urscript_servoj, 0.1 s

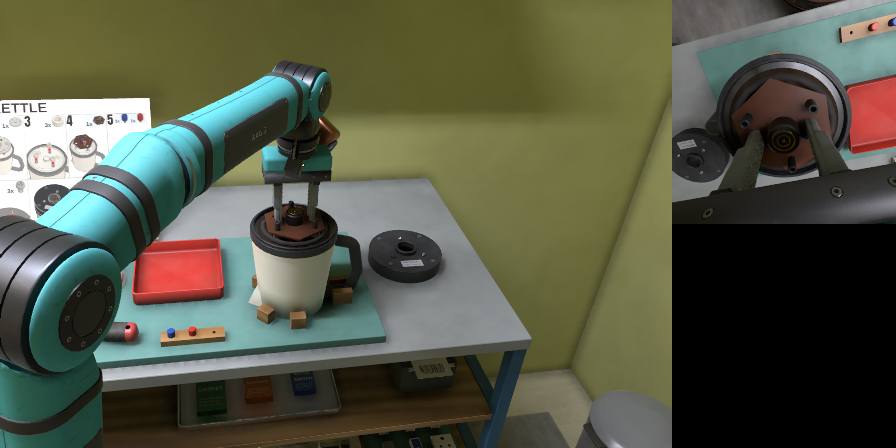R joints 58 1 93 0 86 -34, 387 -513 211, 0 0 -100, 40 92 0, 46. Base. Camera -412 10 811, 67 -51 -54, -57 -82 7
servoj([1.0045, 0.0156, 1.6309, 0.0005, 1.4929, -0.5983])
rq_move(147)
set_base([0.000, 0.000, 0.0000])

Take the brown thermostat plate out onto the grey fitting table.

servoj([1.0040, 0.0169, 1.6293, 0.0002, 1.4947, -0.5978])
rq_move(240)
set_base([0.000, 0.000, -0.0001])
